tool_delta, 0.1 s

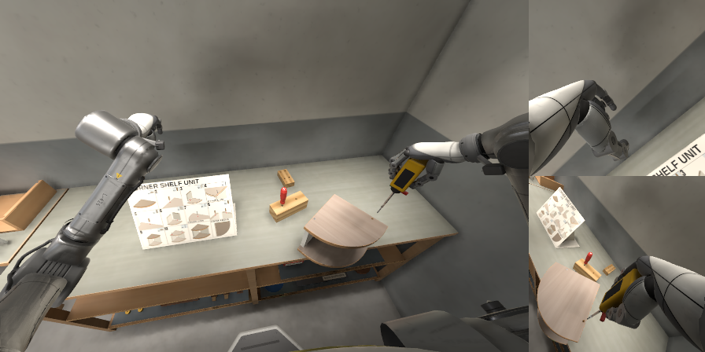R 409 384 373, -3 100 3, -62 -4 79, 35, tips 14 23 134, 24 74 135, 7 75 135, -12 71 131. L -353 344 506, -20 90 39, 5 41 -91, 42, tips 12 -11 131, 16 -91 132, 7 -47 80, -11 -44 71. Base. Head -9 45. Camera 811, 0 71 71, 100 0 0

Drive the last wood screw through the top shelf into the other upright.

R501500501500500500485t501550478i498471489m499485495r501493498 L500500500500500500501t500500500i499500500m500499500r500500500 B500500500
